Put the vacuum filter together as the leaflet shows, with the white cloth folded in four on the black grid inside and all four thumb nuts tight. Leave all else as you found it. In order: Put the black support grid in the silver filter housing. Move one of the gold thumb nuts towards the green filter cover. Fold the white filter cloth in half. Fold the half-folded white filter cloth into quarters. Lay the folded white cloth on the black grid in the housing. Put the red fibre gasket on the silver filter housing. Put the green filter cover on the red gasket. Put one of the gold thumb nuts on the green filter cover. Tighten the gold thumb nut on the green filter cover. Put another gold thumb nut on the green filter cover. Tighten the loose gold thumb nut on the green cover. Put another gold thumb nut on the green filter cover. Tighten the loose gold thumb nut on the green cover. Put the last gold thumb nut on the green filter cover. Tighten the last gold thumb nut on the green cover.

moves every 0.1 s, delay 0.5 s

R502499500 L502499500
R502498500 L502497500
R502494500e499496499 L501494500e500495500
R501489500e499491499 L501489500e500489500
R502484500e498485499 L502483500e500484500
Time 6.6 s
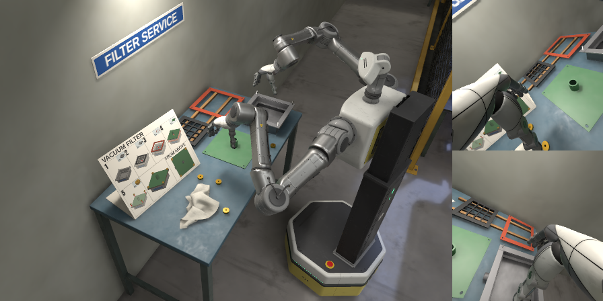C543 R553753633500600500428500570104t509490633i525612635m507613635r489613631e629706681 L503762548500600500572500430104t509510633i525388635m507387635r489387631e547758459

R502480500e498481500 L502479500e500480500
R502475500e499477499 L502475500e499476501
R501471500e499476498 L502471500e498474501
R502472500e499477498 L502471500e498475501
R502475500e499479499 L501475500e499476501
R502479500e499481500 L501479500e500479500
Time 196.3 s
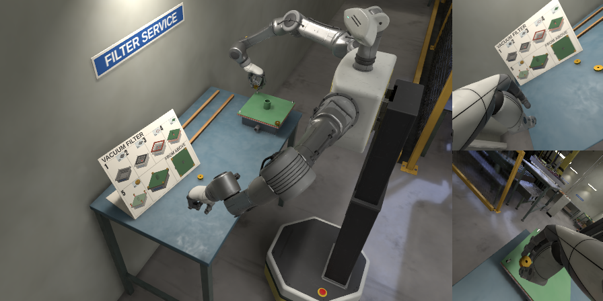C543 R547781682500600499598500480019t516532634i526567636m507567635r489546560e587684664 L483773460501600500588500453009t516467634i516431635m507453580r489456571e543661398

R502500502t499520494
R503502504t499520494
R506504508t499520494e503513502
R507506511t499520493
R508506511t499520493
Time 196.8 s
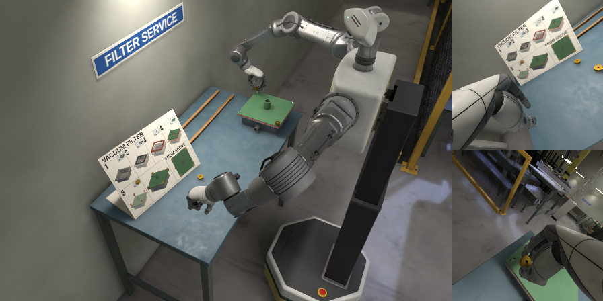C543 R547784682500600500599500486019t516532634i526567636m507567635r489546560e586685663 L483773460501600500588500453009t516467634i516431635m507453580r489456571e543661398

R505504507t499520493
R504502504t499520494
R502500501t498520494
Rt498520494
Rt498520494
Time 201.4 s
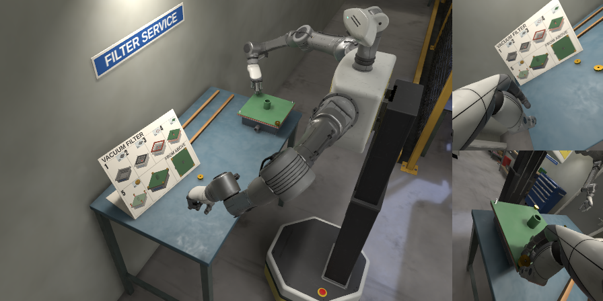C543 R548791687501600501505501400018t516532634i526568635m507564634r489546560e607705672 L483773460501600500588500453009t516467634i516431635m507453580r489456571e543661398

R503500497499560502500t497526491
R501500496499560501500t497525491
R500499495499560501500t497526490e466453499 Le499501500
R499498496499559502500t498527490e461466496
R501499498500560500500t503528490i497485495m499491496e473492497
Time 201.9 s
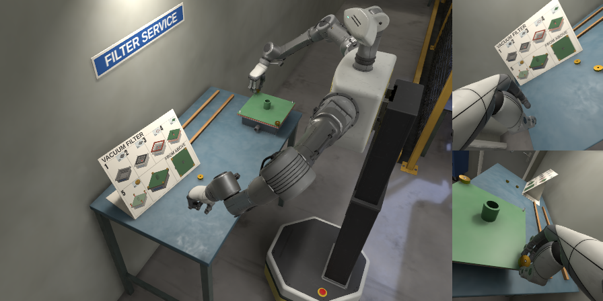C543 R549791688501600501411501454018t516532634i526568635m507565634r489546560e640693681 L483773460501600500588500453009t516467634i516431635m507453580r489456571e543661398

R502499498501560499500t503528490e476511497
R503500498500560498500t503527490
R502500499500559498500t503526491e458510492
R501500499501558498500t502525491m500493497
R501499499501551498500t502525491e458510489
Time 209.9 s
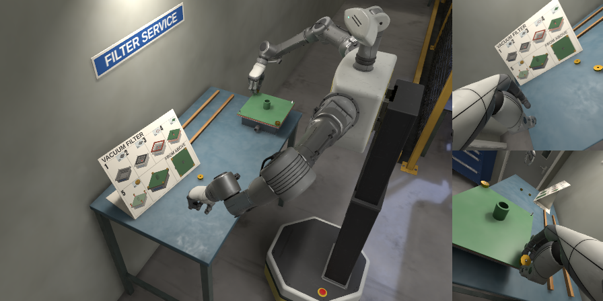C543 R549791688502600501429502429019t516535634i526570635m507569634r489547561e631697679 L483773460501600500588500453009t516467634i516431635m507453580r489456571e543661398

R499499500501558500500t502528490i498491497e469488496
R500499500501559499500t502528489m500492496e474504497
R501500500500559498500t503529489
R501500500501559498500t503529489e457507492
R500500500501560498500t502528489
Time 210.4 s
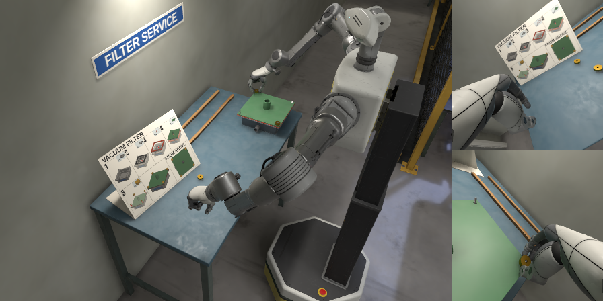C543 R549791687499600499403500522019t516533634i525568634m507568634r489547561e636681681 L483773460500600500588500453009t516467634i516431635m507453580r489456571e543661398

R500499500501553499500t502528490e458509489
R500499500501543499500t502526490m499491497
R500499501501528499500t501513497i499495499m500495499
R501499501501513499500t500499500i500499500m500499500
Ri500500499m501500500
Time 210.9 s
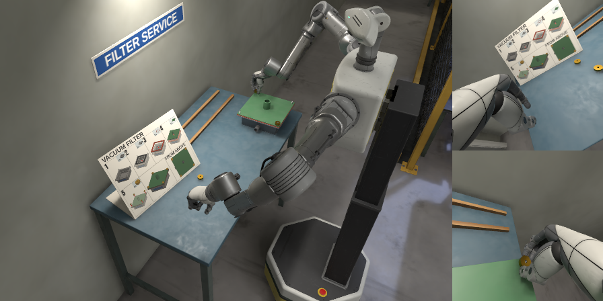C543 R549791687499600498469501595019t516533634i525569634m507568633r489547561e620680678 L483773460500600500588500453009t516467634i516431635m507453580r489456571e543661398

Rt500499500i500501500
Rm500501499
hold
R501497500500498500500t500498499i500503500m500504499
R501493500500494500500t499494499i500506500m500507500r500498504
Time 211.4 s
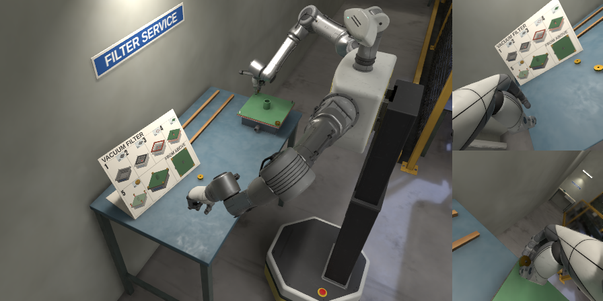C543 R548791687500600500531501595021t516532634i525570635m507568634r489547561e608683675 L483773460501600500588500453009t516467634i516431635m507453580r489456571e543661398

R502489500500485500500t499494500m500507502r500497507
R502488501500475500500m500503502r500497507e518487506
R502492501500462500500t500499500r500499506e526486508
R502496500500449501500e538489510
R503499500499441501500t500501500r500500502e545491510
R503500500499438501500r500500501
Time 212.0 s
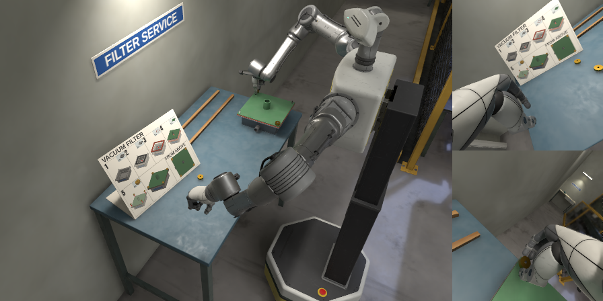C543 R548789687500600500525500597032t515527633i525575635m507575633r489545563e610681675 L483773460501600500588500453009t516467634i516431635m507453580r489456571e543661398

R502499501499438501500
R502500501499437501500
R502499501499437501500
R504500501499438500500
R504500502499438500500
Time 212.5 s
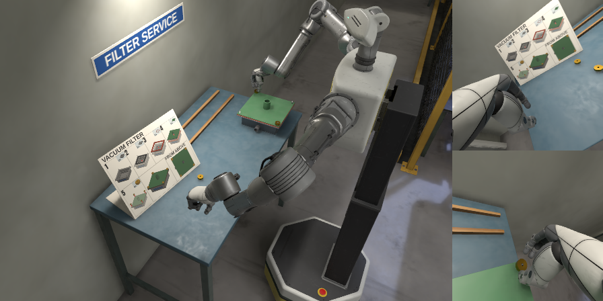C543 R548787687501600501448500585036t514525634i525577635m507576635r489543571e628675680 L483773460501600500588500453009t516467634i516431635m507453580r489456571e543661398

R502499502498438500500
R501499501498438500500
R500499501498438500500
R500499500499438500500
R500499500499438499500
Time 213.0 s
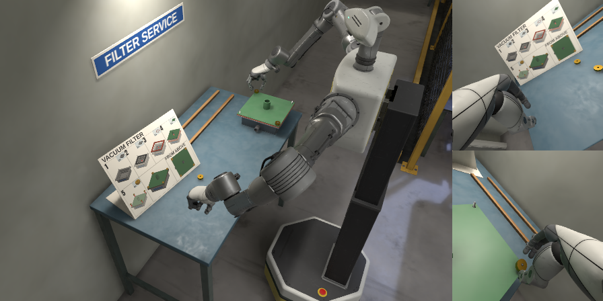C543 R549787687501600502400501492035t514525634i525577635m507576635r489544571e638681681 L483773460501600500588500453009t516467634i516431635m507453580r489456571e543661398

R500499499500438499500
R499499498500438498500
R499498498501438498500
R498498498501438498500
R500498498501438498500
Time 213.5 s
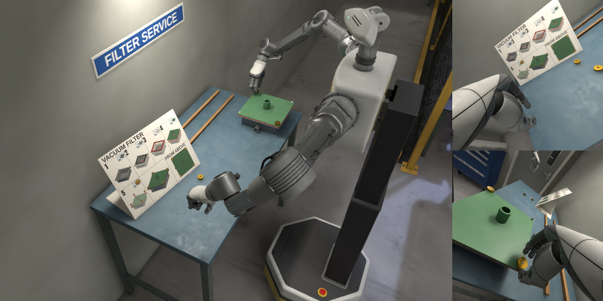C543 R549787688499600501462500407035t514525634i525577635m507576635r489544571e616694677 L483773460501600500588500453009t516467634i516431635m507453580r489456571e543661398

R500498497501438498500
R501498498501438499500
R501500499501438499500t500499500i501502500
R501503499501445499500t500502500i501498500m500498500
R501506499500455499500t500503500i500499501e499488500
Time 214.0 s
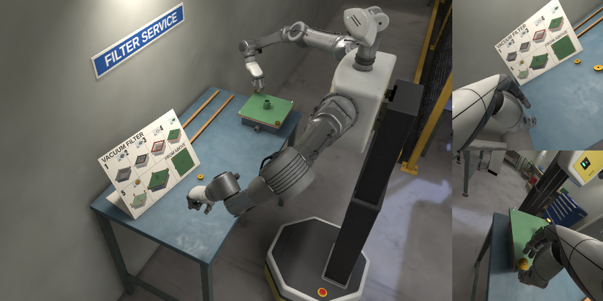C543 R548787688498600500556501417035t514525634i525577635m507576635r489544571e595699667 L483773460501600500588500453009t516467634i516431635m507453580r489456571e543661398

R501508499500469499500t501511498i499495500m500495499r500500498
R500509500500481500500t500501500i500499500m500499500r500500501
R500507500501490500500t500501501i500496500m500497500r500500501
Rt499496501i500494500m500496501
Ri500494500
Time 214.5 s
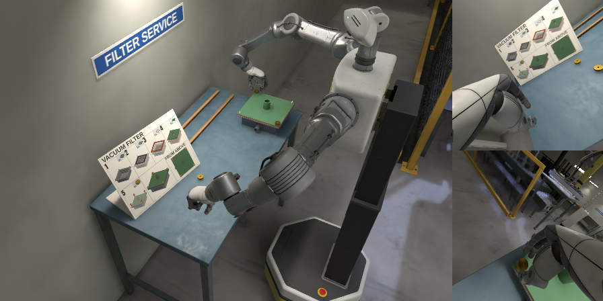C543 R548788687500600500599500517034t515526634i526577635m507575635r489544571e587685664 L483773460501600500588500453009t516467634i516431635m507453580r489456571e543661398

Ri500495500m499500500
Rt500504500i500499500m500497499
Rt501512498i499496499m500494498r500500498
Rt502521494i499491497m500490496r500500497
Rt502527490i498487495m499486494r500500497
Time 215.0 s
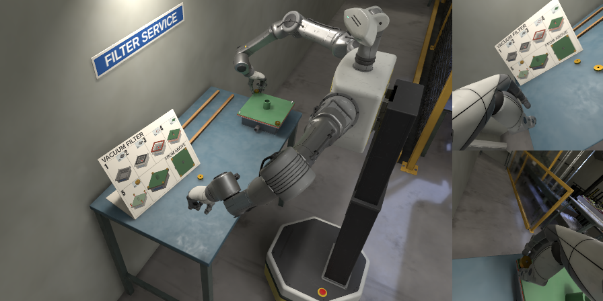C543 R548791687500600500591500541026t515529634i525571635m507571635r489544571e587685664 L483773460501600500588500453009t516467634i516431635m507453580r489456571e543661398

Rt502525491r500500497
Rt502525491i498486495m499485494r500500497
Rt502525491r500500497
Rt501521493i498488496m500488495r500500497
Rt501517494i498491497m501490496r500501497
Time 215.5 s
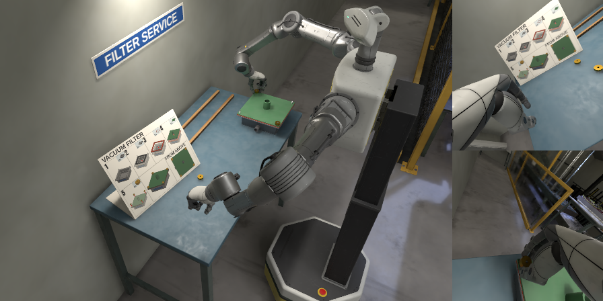C543 R548791687500600500591500541019t516533633i526568635m507569635r489544569e587685664 L483773460501600500588500453009t516467634i516431635m507453580r489456571e543661398

R502499500500508500500t501518494i498490497r500501497
R501499500500520500500t501518494r500501497
R501499501500535500500t501520494m499489496r500501498
R501499501500548501500t501522493i498489497m499487495
R501499501500557501500t502525491i498487496m499486494r500502499
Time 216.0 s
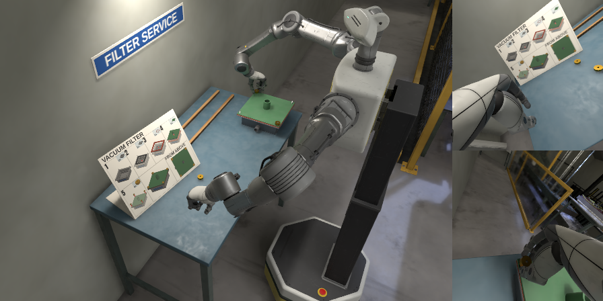C543 R548791687500600500591500541019t516533634i526568635m506568635r489544564e587685664 L483773460501600500588500453009t516467634i516431635m507453580r489456571e543661398

R502499501500559501500t502526490i497485495m499484493
R502499501500559501500t502526490
R502499501500559501500t502526490
R502499501500559501500t501525490
R503499501500559501500t501525490
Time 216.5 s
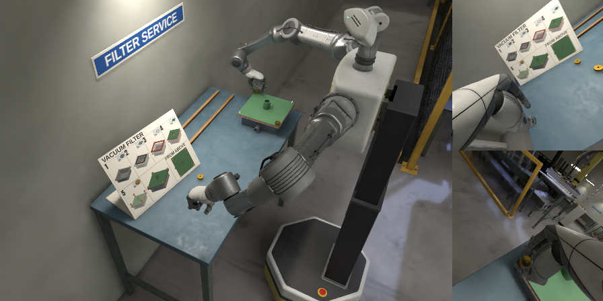C543 R548791687500600501599500487019t516533634i526568635m507569635r489546561e587693663 L483773460501600500588500453009t516467634i516431635m507453580r489456571e543661398

R503499501500559501500t501525490
R502499501500559502500t501525491e560486528
R502499501500559502500t501525491
R502499501500560502500t501525491
R502499501500560502500t501526491
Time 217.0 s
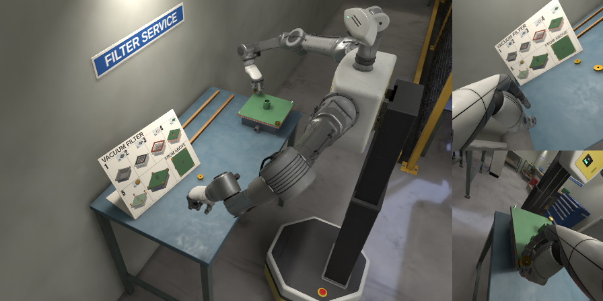C543 R548791687501600501529500404018t516534633i525568635m506568635r489547560e599707667 L483773460501600500588500453009t516467634i516431635m507453580r489456571e543661398

R502498501500559502500t501526491
R502498501500559502500t501526491m500486494
R502499501500559502500t500526490
R501499499501559502500t500526490
R499498499500557502500t500526490e473452500 Le499501501
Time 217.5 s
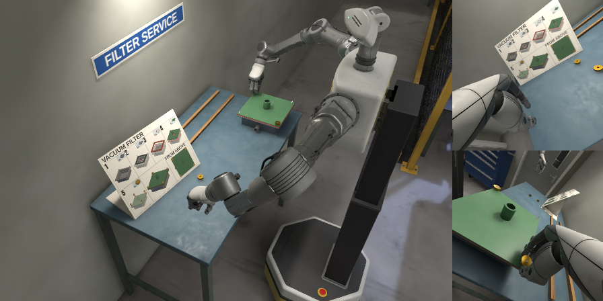C543 R549791687502600500432502427018t516533634i525568635m506568635r489547560e630698679 L483773460501600500588500453009t516467634i516431635m507453580r489456571e543661398

R499497500500557502500t500527490e466463497
R500497501501558500500t500528489i498488495e473485497
R503498501501559498500t500529489i499489496m501489495
R503498500501559498500t500529489m501490495
R502498500501559498500t500528490m500489495
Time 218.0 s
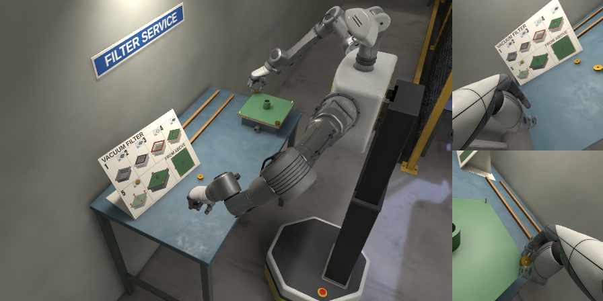C543 R548791687500600500401500511018t516532634i525567635m506567635r489547560e639686681 L483773460500600500588500453009t516467634i516431635m507453580r489456571e543661398

R502498499501559498500t500528490
R501498499501553498500t500527490e458512489
R501499499501543498500t500527490
R502498499501528499500t500514496i498494498m500494497
R502498499501514499500t500499500i500499500m500499500
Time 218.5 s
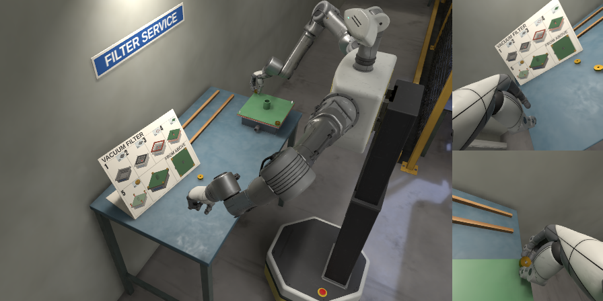C543 R548791687499600498467501595019t515532634i526566635m507567635r489547560e621680679 L483773460501600500588500453009t516467634i516431635m507453580r489456571e543661399

Ri500501500m500501500
hold
Rt500500499i500501500
Rt500499500m500501500
Rt499497500i500503500m500504500
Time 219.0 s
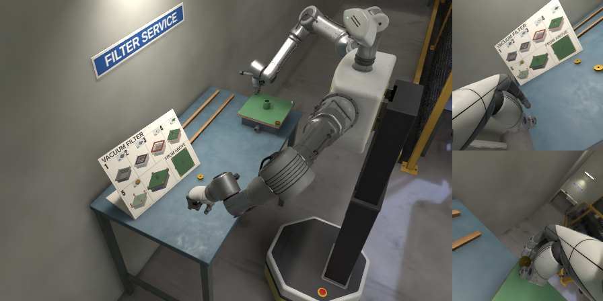C543 R548791687499600500530500595019t515531634i526567635m507567635r489547560e609684675 L483773460501600500588500453009t516467634i516431635m507453580r489456571e543661399

Ri500503499
Rt500499500m500502500
Rm500501500r500498504
R501497500500498500500t500497500i499504501m500504500r500499505
R501493500500494500500i499504501r500499506e501494501
R502490501500486500500r500499506e509489504
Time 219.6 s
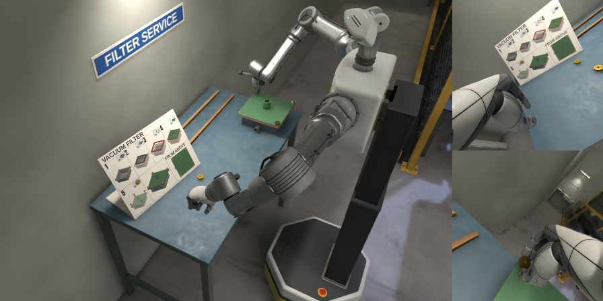C543 R548791687500600500531500595027t515528634i527571635m506571635r489547560e608684675 L483773460501600500588500453009t516467634i516431635m507453580r489456571e543661399

R502488501500476500500r500499505e517486506
R502491500499463500500i500501500r500498504e529488509
R502495500499450501500r500499502e538489510
R503499501499442501500e545491510
R503499501500438501500
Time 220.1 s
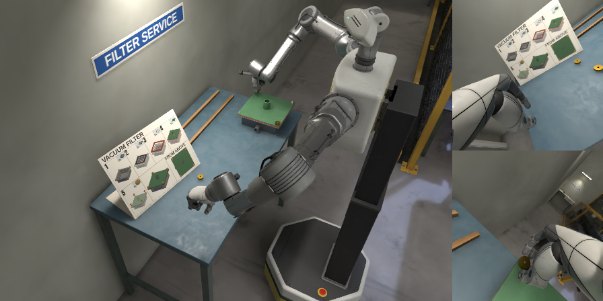C543 R548789687500600500526500597034t514525634i526575635m507576635r489545566e610682675 L483773460501600500588500453009t516467634i516431635m507453580r489456571e543661399

R503500501500437501500
R502500501499438501500
R502499501498438501500
R503499501498438501500
R503500501499437500500
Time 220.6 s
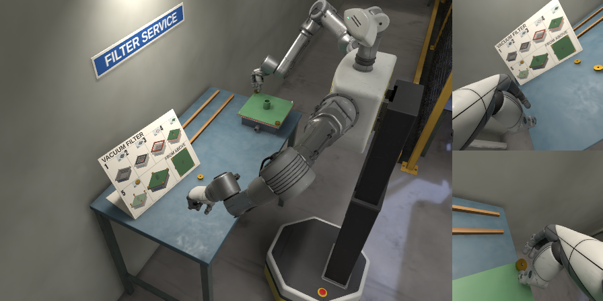C543 R548786687501600500450500586036t514524634i526577635m506576635r489544571e628676680 L483773460501600500588500453009t516467634i516431635m507453580r489456571e543661399

R503500502499438500500e485527499
R501499501498438500500
R501499501498438500500
R500499500499438500500
R500499500499438499500
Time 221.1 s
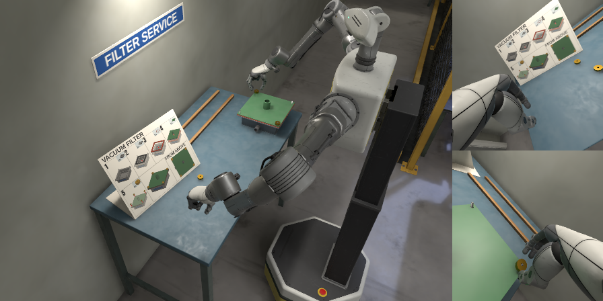C543 R548787687501600501400501494036t514524634i526577635m506576635r489544571e638681681 L483773460501600500588500453009t516467634i516431635m507453580r489456571e543661399

R499499500500438499500
R499498499500438499500
R499499498501438498500
R499498498501438498500
R499498497501438498500e456493475
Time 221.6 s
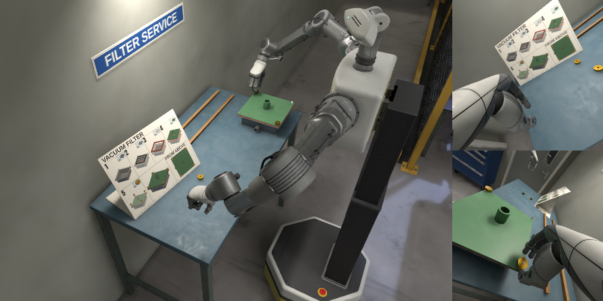C543 R549787688499600501460500408036t514524634i526577635m506576635r489544571e617694677 L483773460500600500588500453009t516467634i516431635m507453580r489456571e543661399

R500498498501438498500
R501498498501438499500e480476491
R501500499501438499500
R501502499501443499500t500502501i500498500m500498500
R501505499501454499500t500504499i499497499m500497499
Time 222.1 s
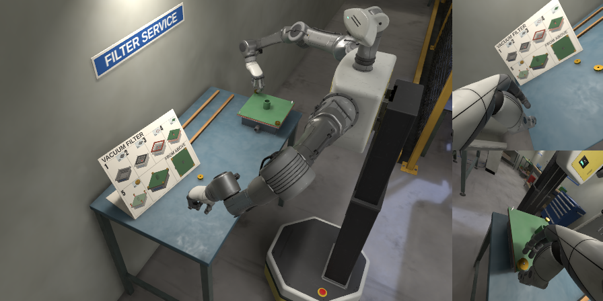C543 R548787688498600500554501416036t514524634i526577635m506576635r489544571e596699667 L483773460501600500588500453009t516467634i516431635m507453580r489456571e543661399

R501508499500467500500t500501500i500499500m500499500
R500509499500480500500t500501500e498502499
R501507500500490500500t500502500i500498500m500497500e499507500
Rt501504500i500495500m500495500e499507500
Ri500495500m500495500
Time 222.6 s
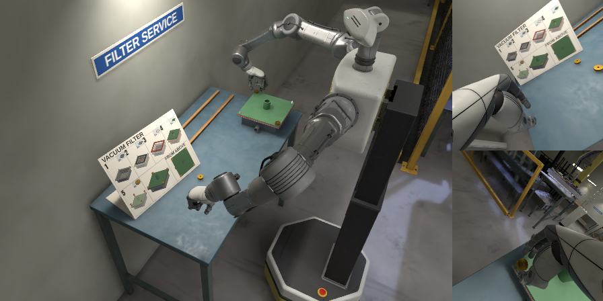C543 R548787687500600500600500507035t514525634i526576635m506576635r489544571e587686663 L483773460501600500588500453009t516467634i516431635m507453580r489456571e543661399

R501499499t500503500i500496500m500495500
Rt500498500i500495500m500495500
Ri500495500m501500500
Rt500506499i499498499m500497498
Rt502518496i498493497m500492496r500500497
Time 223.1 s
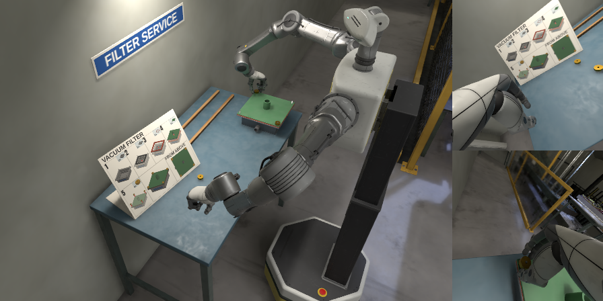C543 R548791687500600500591500541027t515529634i526572635m506572635r489544571e587684664 L483773460501600500588500453009t516467634i516431635m507453580r489456571e543661399

R500500500500499500500t503528491i498488495m499487494
Rt501520494i499489497m499489496r500500497
Rt501518494i499490497m499490496r500500497
Rt501519494i498489497m500489496r500500497
Rt501519494r500500497
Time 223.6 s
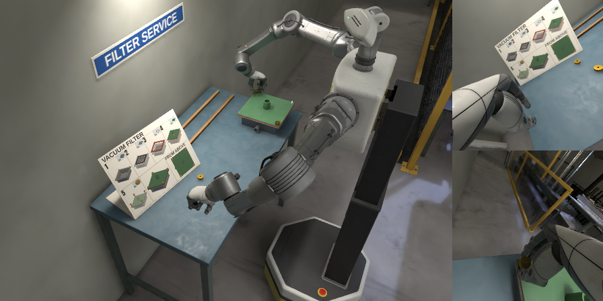C543 R548791687500600500592500540021t515531634i525568635m507569635r489544570e587684664 L483773460501600500588500453009t516467634i516431635m507453580r489456571e543661399

Rt501519494r500501497
Rt501522493i498488496m499488495r500501497
R501499501500507500500t502526491i497486495m499486494r500501497
R501499501500518500500t502526490
R501499501500532500500t502526490r500501498
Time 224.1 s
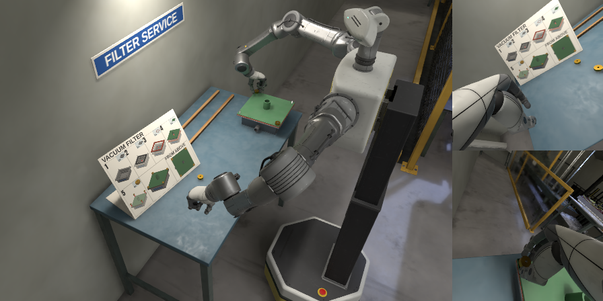C543 R548791687500600500591500541020t516532634i526568635m507568635r489544565e587684664 L483773460501600500588500453009t516467634i516431635m507453580r489456571e543661399

R501500501500545501500t501526490r499502499
R502500501500553501500t501525491
R502499501500556500500t501525491i498485495
R502499502500557500500t501525491
R502500502500556501500t501525491
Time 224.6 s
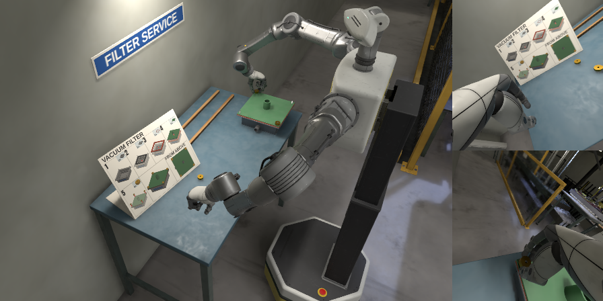C543 R548791687500600500598500519019t516532633i525568635m506568635r489545561e587689663 L483773460501600500588500453009t516467634i516431635m507453580r489456571e543661399

R503499501500556501500t500525491
R503499502500556501500t500525491
R503500502500557501500t500525491
R503499502500557501500t500525490e552489527
R504499502500557501500t500525490
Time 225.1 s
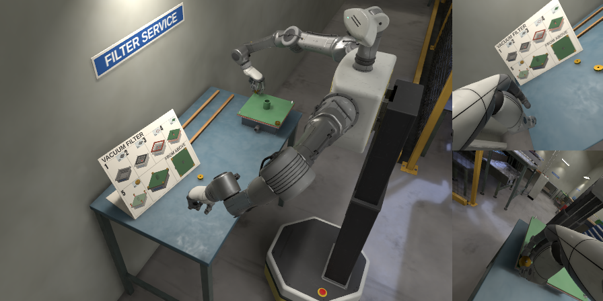C543 R548791687501600500571500430019t516533633i526568635m506568635r488547560e591705663 L483773460501600500588500453009t516467634i516431635m507453580r489456571e543661399

R504499501500557502500t500525490
R503499501500557502500t500525491
R503499501500556502500t500525491
R503499501500556502500t499525491
R503499500500557502500t499525491m500488495
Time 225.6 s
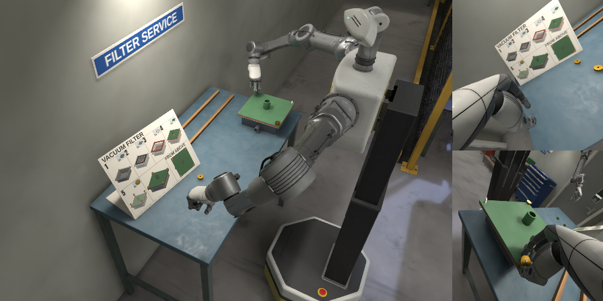C543 R548791687502600501481501402019t516533633i526568635m506568635r488547560e613703674 L483773460501600500588500453009t516467634i516431635m507453580r489456571e543661399

R503499500500557501500t499525491
R502499498500556501500t499525491
R501499498500556501500t499525491e473455498
R500497499500556502500t499526491
R502498501501551500500t499527490i498488496e470482496
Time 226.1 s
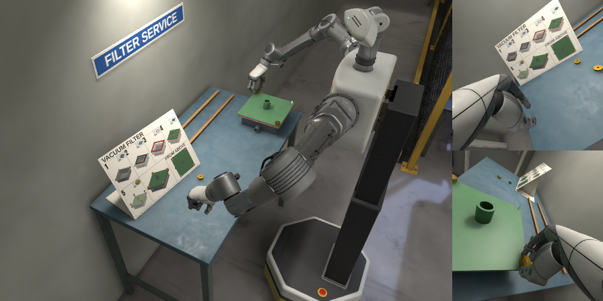C543 R548791687501600500412501453019t516533633i526569635m506567635r488547560e635695680 L483773460501600500588500453009t516467634i516431635m507453580r489456571e543661399

R503498500502542499500t499527490e484501498
R504498500501533498500t499527490e492512499
R504499500501527499500t499527490e491511499
R503499500501524499500t499526490i497488495
R503499500501524499500t499526490
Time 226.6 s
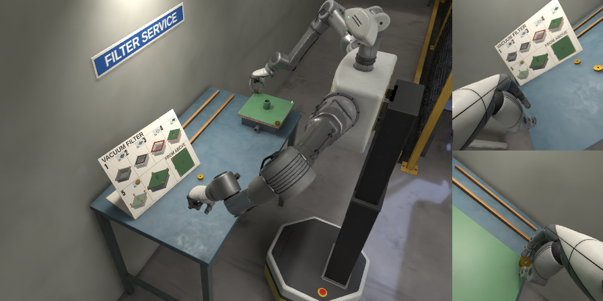C543 R548791687499600499416500555018t515531634i526566635m506566635r488547560e630677680 L483773460501600500588500453009t516467634i516431635m507453580r489456571e543661399

R502499500501524500500t499526490
R502499500501524500500t498526490
R502499500500523500500t498526490e480503497
R502499500500523499500t498526490
R502499500500524499500t498526490
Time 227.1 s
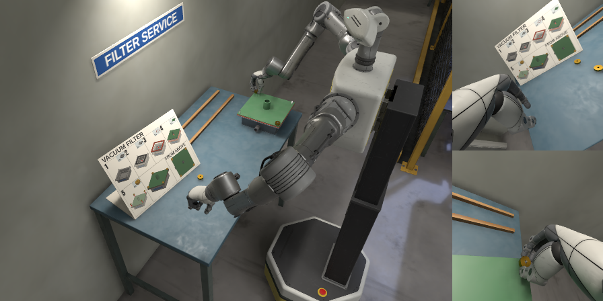C543 R548791687500600499449500586018t516532633i527567635m506567635r488547560e627680680 L483773460501600500588500453009t516467634i516431635m507453580r489456571e543661399

R501499500500524499500t498526490
R501499500500524500500t498526490
R501498500500523500500t498526490e480505494
R501499500500523500500t498526490
R500498500500524500500t498526490i496486495m500490496
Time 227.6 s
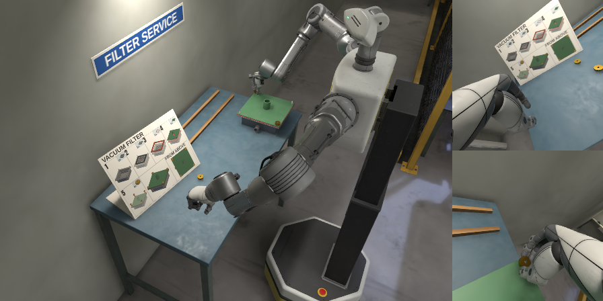C543 R548791687500600500491500600018t516532633i527567635m506567635r488547560e617683678 L483773460501600500588500453009t516467634i516431635m507453580r489456571e543661399

R499499500500519500500t498526490m500492496
Rt498527490
Rt498527490i497485495
R500499500500501500500t498526490
Rt498526490
